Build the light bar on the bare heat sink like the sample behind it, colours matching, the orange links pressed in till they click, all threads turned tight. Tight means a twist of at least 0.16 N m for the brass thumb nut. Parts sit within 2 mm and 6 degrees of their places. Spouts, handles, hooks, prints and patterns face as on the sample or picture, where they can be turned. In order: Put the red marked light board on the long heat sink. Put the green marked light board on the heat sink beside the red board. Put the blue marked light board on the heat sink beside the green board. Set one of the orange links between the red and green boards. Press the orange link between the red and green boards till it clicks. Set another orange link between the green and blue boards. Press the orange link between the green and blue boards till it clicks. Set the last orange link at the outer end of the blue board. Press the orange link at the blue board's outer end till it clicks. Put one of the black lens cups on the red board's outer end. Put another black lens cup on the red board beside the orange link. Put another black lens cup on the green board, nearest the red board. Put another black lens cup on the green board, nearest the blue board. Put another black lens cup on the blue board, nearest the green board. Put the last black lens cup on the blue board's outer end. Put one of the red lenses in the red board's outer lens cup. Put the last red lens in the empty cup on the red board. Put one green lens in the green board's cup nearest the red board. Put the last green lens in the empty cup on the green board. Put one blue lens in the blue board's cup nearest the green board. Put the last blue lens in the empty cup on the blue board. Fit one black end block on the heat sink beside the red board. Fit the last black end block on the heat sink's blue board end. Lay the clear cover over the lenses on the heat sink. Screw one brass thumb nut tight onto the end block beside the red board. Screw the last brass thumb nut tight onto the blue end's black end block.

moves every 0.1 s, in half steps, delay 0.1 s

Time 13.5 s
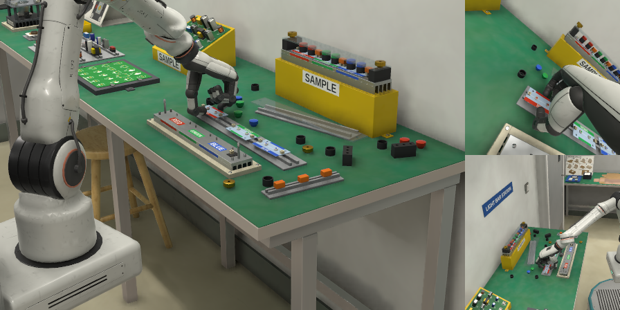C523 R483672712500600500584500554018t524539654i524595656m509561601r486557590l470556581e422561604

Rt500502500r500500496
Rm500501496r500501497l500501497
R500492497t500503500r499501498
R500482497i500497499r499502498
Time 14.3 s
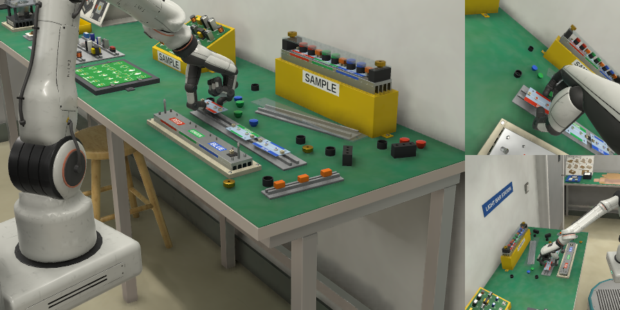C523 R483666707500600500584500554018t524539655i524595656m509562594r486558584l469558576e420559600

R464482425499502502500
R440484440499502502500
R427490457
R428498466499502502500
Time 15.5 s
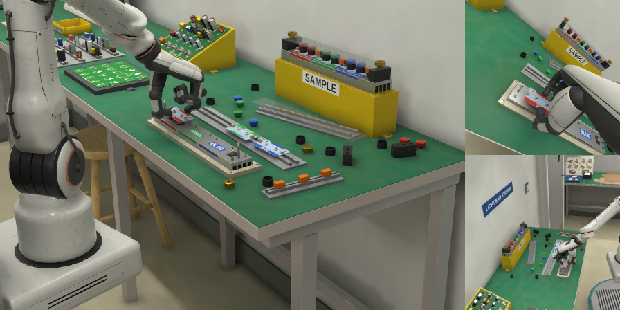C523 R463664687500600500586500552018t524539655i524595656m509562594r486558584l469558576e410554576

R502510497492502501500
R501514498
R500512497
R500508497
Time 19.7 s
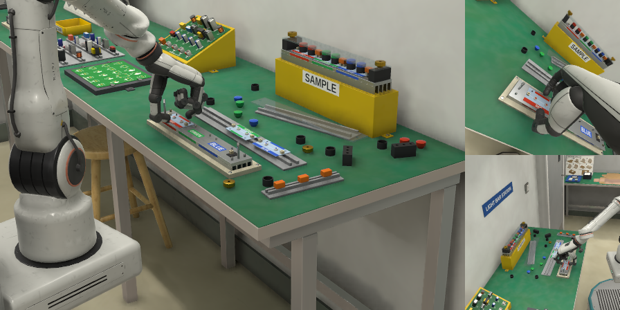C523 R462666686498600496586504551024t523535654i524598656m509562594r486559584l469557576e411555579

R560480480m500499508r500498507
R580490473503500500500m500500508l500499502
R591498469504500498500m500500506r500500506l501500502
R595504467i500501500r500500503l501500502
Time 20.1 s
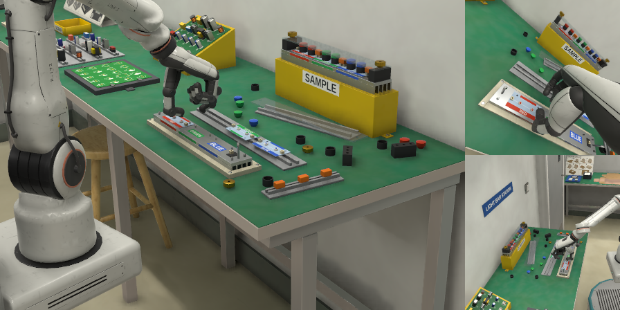C523 R474662683498600497586503551024t524535654i524598656m509561602r486557590l469556578e410554577

R596508469502500497500m500500502r500500503l500500502
R587510471504500495500l500500502
R575512474l500500502
R554512481502500497500l501500502
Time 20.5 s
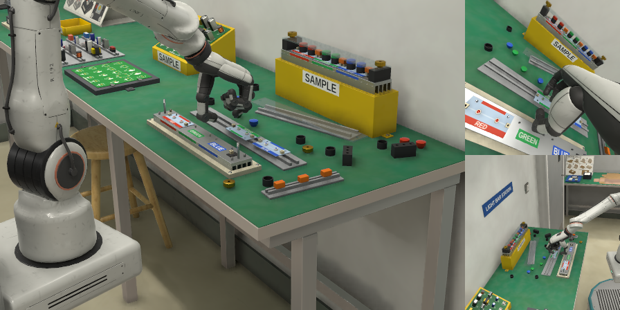C523 R494664676499600499586502551024t524535654i524599656m509562605r486557594l469556581e414555580

R534514488l501500502
R516508492
R505502496l500499502
hold
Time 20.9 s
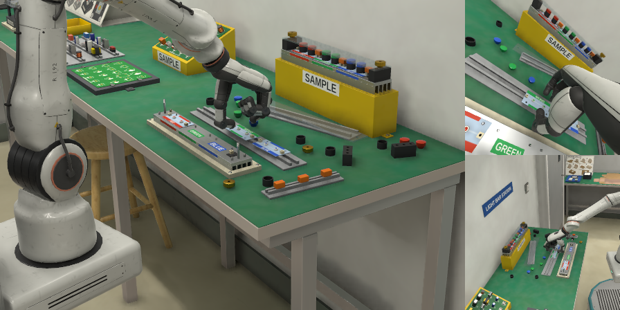C523 R502666674499600500586501552024t523535654i524599656m509562605r486557594l470556583e416555582

hold
hold
hold
R498500499
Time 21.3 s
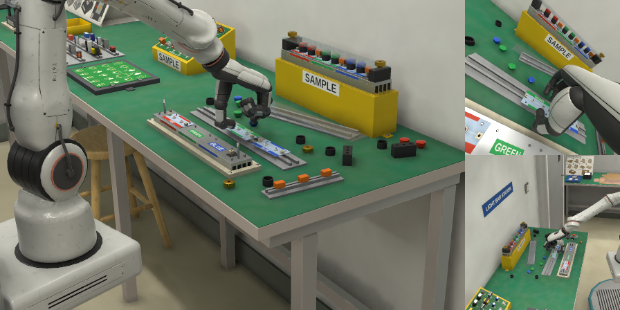C523 R502666674500600500586500551024t523535654i524599656m509562605r486557594l469555585e416555582

hold
R498498499
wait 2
R500510500
R502520501
R502526501
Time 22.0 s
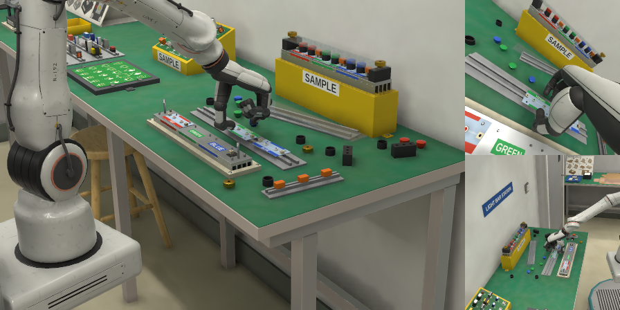C523 R502668674500600499586500551024t523535654i524599656m509562605r486557594l469555585e417555583

R500522500
R498512499
R500502497
hold
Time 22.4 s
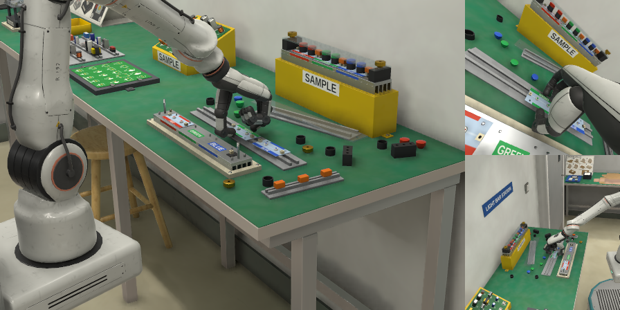C523 R502672674500600500586500551024t523535654i524599656m509562605r486557594l469555585e418556585

R500500497500502500500t500503500i500497500
Rt501506500i501495500
hold
Ri501495500
Rt500499500i500498499m500500499r500500499l501500499
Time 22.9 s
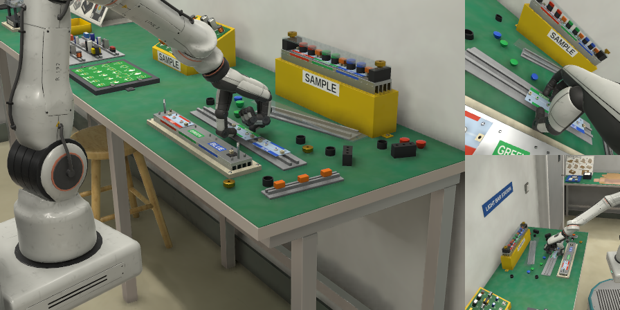C523 R502672674500600499586500551019t524538654i524596657m509562605r486557594l469555585e418556585

Rt500500499m500500496r500500496l501501497
Ri500498499m500500495l501501496
Rt500503499i500497499m500500495r500500496l501501496
Rm500500495r500500496l500501497
Rm500500496r500500496l500501497
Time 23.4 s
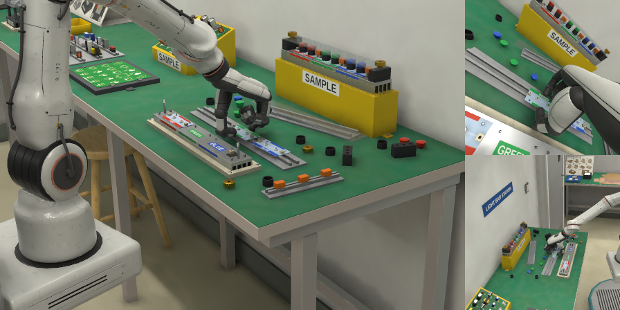C523 R502672674500600499586500551020t524537654i524595656m509562600r486557590l470556581e418556585

Rm500500496r500501496l500501497
R500496500m500501497
R500484500r499502498l500500498
R498474499500506500500t500503500r499502498
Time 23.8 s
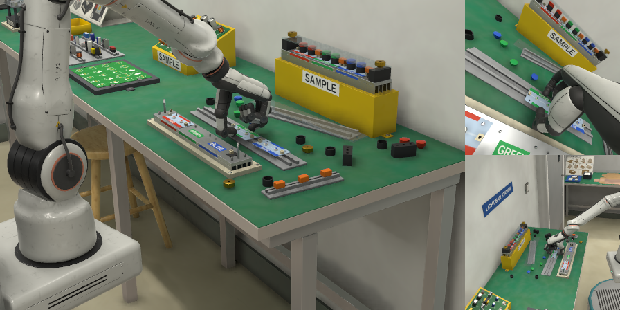C523 R502672674500600499586500551019t524538654i524594656m509562595r486558585l470558577e418556585

R497470498500518500500
R494474498500530500500
R494480498500536500500
R492486497500538500500
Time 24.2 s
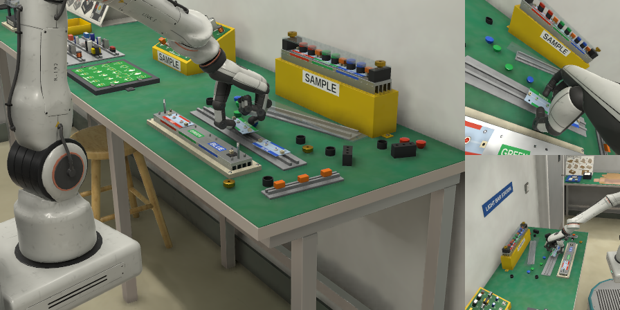C523 R502666674500600500592500539018t524539654i524594656m509563594r486559584l469557576e417555583

R491490496498538499500
R490490497498538499500
R490492497500536500500
R490494497499538502500
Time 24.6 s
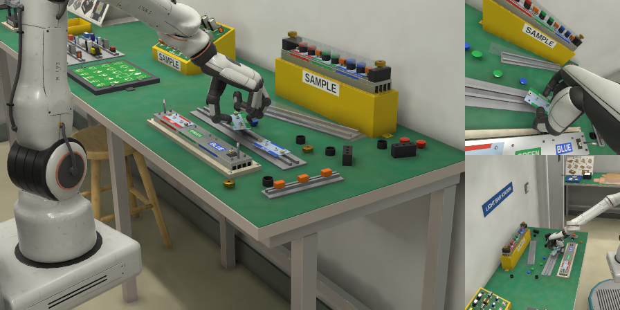C523 R500664673500600500599500512018t524539654i524594656m509563594r486559584l469557576e417555586

R488496496499538502500
R487494498498536499500
R486496495497536500500
R488496496499538502500
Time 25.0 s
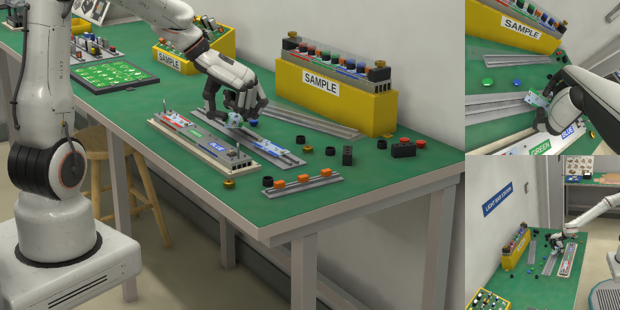C523 R498663673501600500599499483018t524539654i524594656m509563594r486559584l469557576e418556590

R489498494499538502500
R488496496499536502500
R488498496499536502500
R488498496499536502500
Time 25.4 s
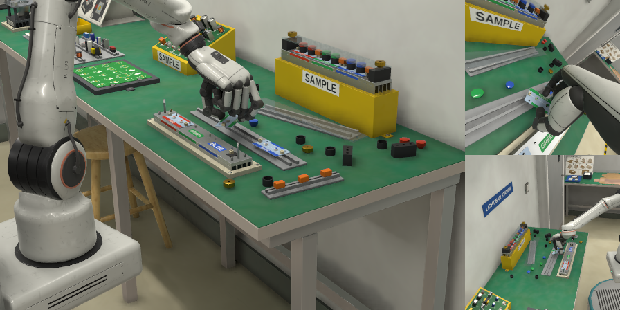C523 R495662672501600500590500456018t524539654i524594656m509563594r486559584l469557576e420558596

R488498496500538500500
R488498496500536500500
R489498494499538502500
R489498494499538502500
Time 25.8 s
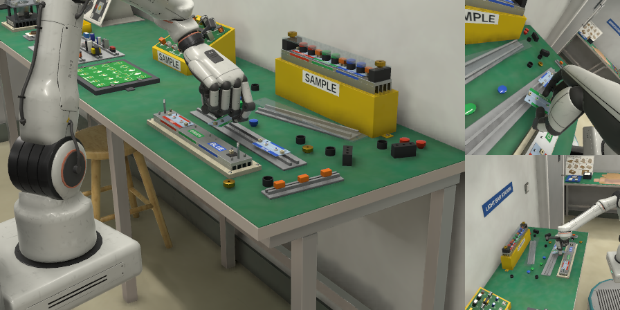C523 R492661671501600500574499433018t524539654i524594656m509563594r486559584l469557576e422560602

R489500494499536502500
R486500495499536502500
R486498495500536503500
R489498494502536501500
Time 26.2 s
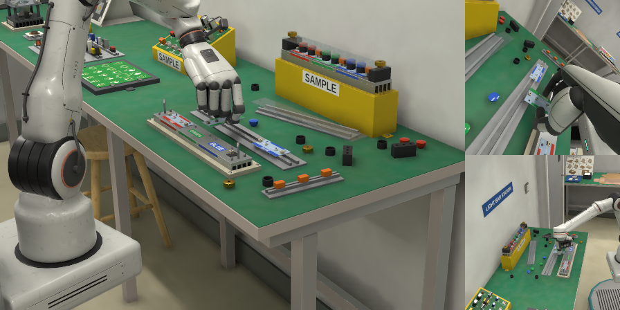C523 R489661670501600500552499415018t524539654i524594656m509563594r486559584l469557576e425563608

R489498494500536500500
R489500494499538502500
R489500494499538502500
R490500493502536501500
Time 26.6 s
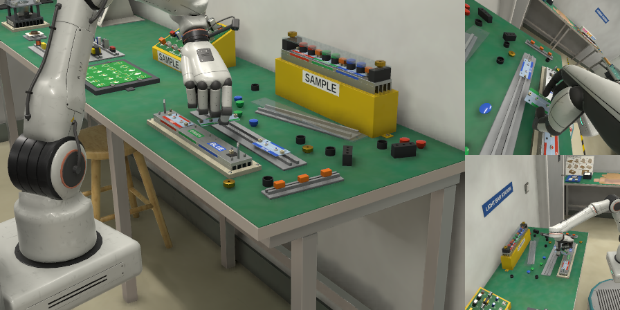C523 R487661670501600500526500403018t524539654i524594656m509563594r486559584l469557576e428566613

R488498493502536501500
R488498493502536501500
R489498494500536500500
R489500494499536502500
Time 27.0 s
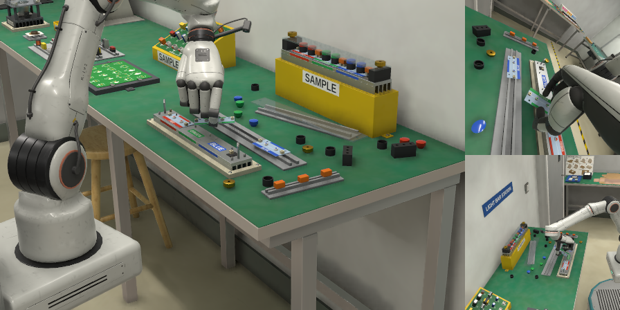C523 R484661669501600500498500400018t524539654i524594656m509563594r486559584l469557576e432568615

R486500495500538503500
R488500493502538501500
R488500493502536501500
R489500494502536501500
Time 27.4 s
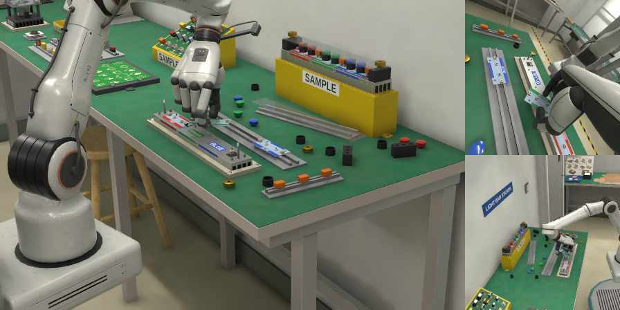C523 R482661668501600500470500405018t524539654i524594656m509563594r486559584l469557576e435570616

R489500494502538501500
R488500493502538501500
R488502493502536501500
R489502494502536501500
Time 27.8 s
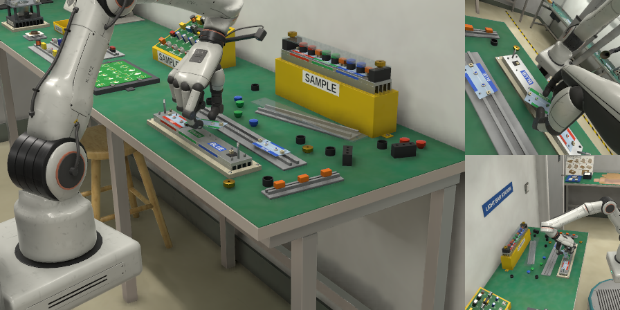C523 R479662668501600500444500417018t524539654i524594656m509563594r486559584l469557576e437570616

R489504494502536501500
R489504494502536501500
R488504493502534501500
R488504493502532501500
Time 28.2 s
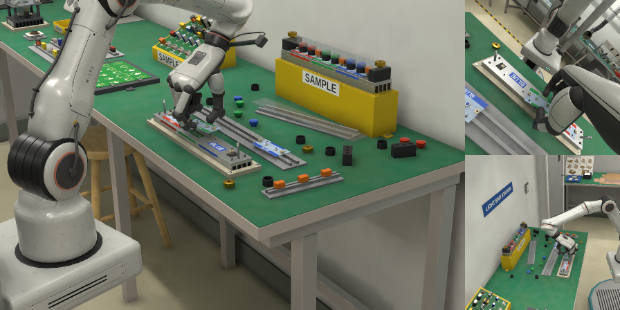C523 R477663667501600500424501436018t524539654i524594656m509563594r486559584l469557576e439569613

R491502496502520501500
hold
hold
hold
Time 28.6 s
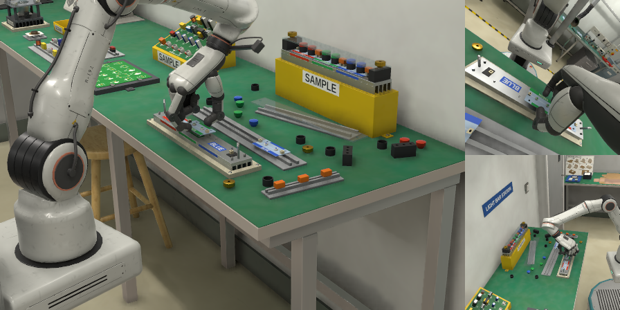C523 R475664666500600500414500448018t524539654i524594656m509563594r486559584l469557576e439568611

hold
hold
R501500496
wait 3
R496502502503500500500
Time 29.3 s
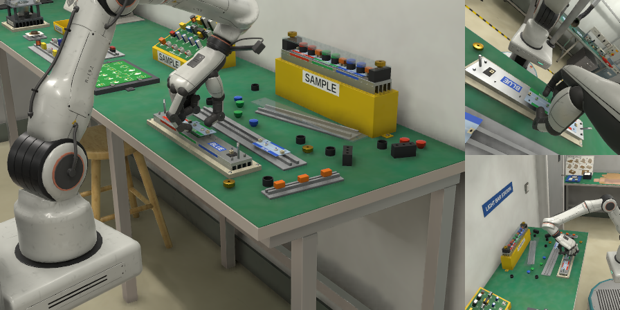C523 R475664666500600500415500448018t524539654i524594656m509563594r486559584l469557576e439568611

R493506502504500498500
R494508501
R497510500
hold
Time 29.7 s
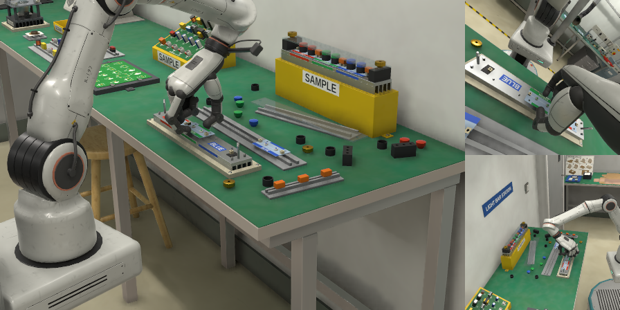C523 R474666667501600502415502448018t524539654i524594656m509563594r486559584l469557576e438568611

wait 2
R500500497t500501499i500499500
Rt501500500i500499500
Rt500499500i500501500
Rt500498500i500502500
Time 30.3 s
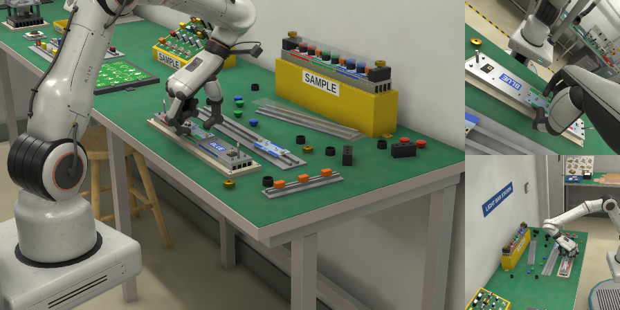C523 R474667667501600502415502448019t524538654i524594656m509563594r486559584l469557576e438568611

Rt499497500i499504500
hold
hold
Ri500502501
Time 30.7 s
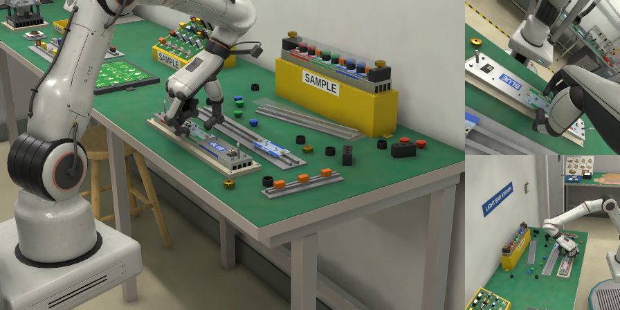C523 R474667667501600502415502448023t523536654i524597655m509563594r486559584l469557576e439568611

R500498497
R501486498
R511472496i499502500
R538468483t500499500m500499504r500499503l500499502
R567474471500498500500m500499507r500501504l500500504
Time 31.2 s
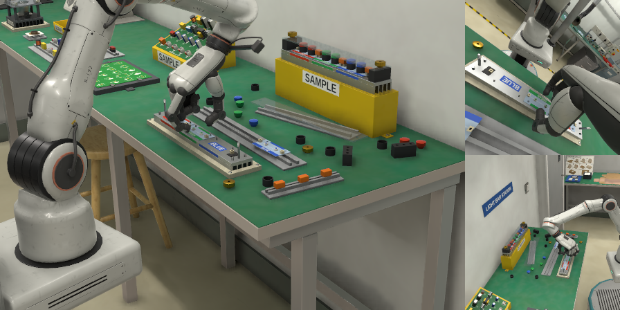C523 R476663667501600502415502448024t523535654i524599656m509563594r486559584l469557576e438568611

R587486461499498502500m500500508r500501505l500500505
R598492456497498500500m500500506r500501504l500500504
R604498455496498499500m500500504
R600502457496498499500r500499502l501500502
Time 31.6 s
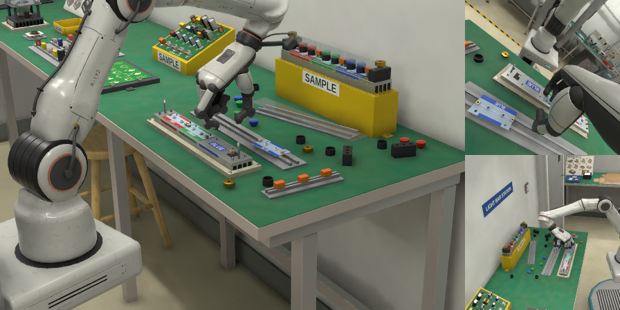C523 R495660658500600502415501447025t523534654i524599656m509562603r486560589l469557581e446571610

R596512459r500499502l501500502
R582520464498498499500m500500501
R556526475r500499502l501499501
R531524486i500500501l501499501
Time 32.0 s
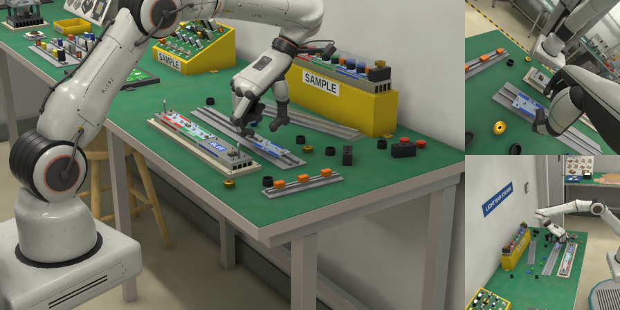C523 R514663651498600500416499446025t523534654i524599656m509562605r486559592l469557583e458579611

R515514494
Rr500499501
Rr500499501l500500501
R498498499498500499500
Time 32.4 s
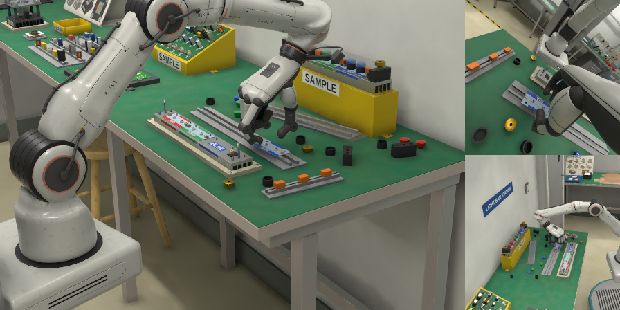C523 R517666650499600500416499446025t523534654i524599657m509562605r486558593l470556584e461582612

hold
hold
R500510500
R500522500
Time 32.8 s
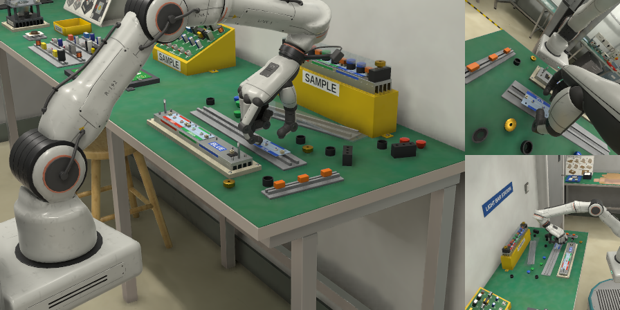C523 R517666650500600499416499446025t523534654i524599657m509562605r486557594l469556585e461582612

R500526500
R500522500
R498512499
hold
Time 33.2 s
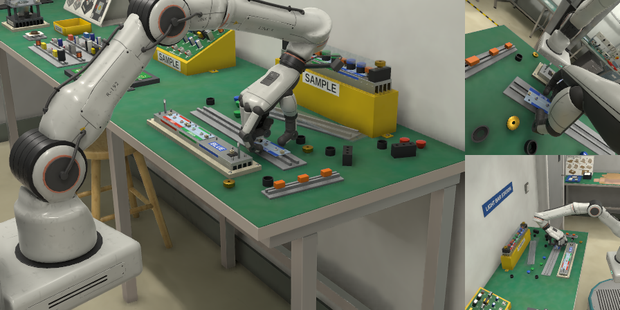C523 R517672650499600499416499446025t523534654i524599657m509562605r486557594l469556585e462583613

hold
Rt501504500i501497500
Rt501506500i501495500
Ri501495500
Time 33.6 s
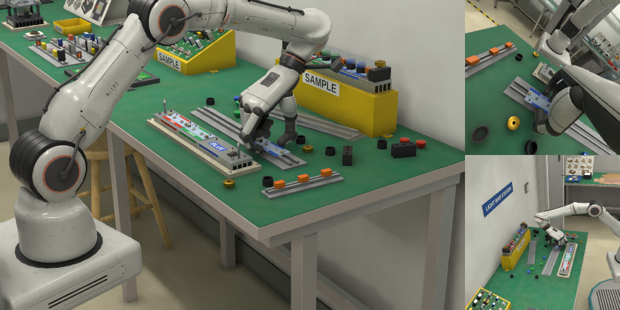C523 R517672650500600499416499446022t524536655i524598657m509562605r486557594l469556585e462583613

Rt500499500i500498500
Rt500500499i500498499m500500499r500500499l501500499
Rt500501499i500497498m500500496r500500496l501500496
Rt500503499m500499495
Ri500497499m500500495r500500496l501500496
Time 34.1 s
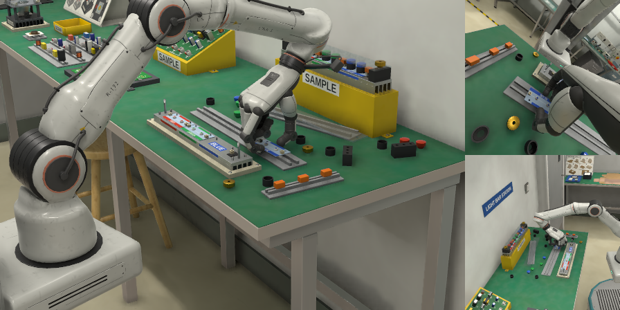C523 R517672650500600499416499446020t524537654i524595656m509562604r486557592l470556584e462583613

Rm500500495r500500496l501501496
Rm500500496r500500496
Rt500503500m500500496r500501496l500501497
R498498499m500501497l500501498
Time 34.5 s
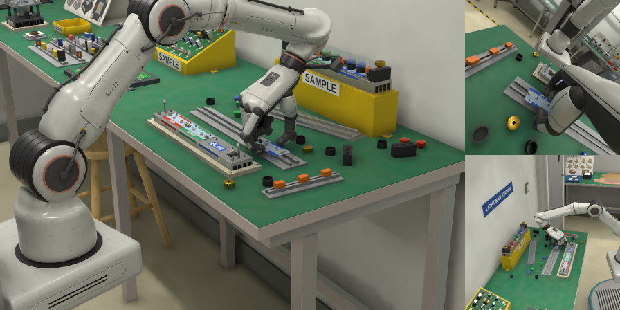C523 R517672650500600499416499446019t524537654i524595656m509562597r486557587l470557578e462583613

R498486499r500502498
R492472497
R469460494500502500500
R440456493
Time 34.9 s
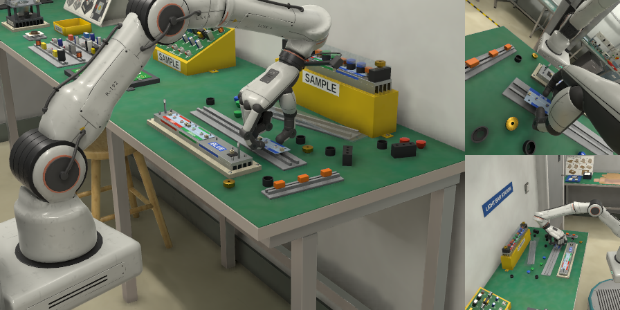C523 R517669650500600499416499446018t524539655i524594656m509563594r486559584l470558576e461582612

R418460489500502500500
R405468486
R407486487499502502500
R418502489
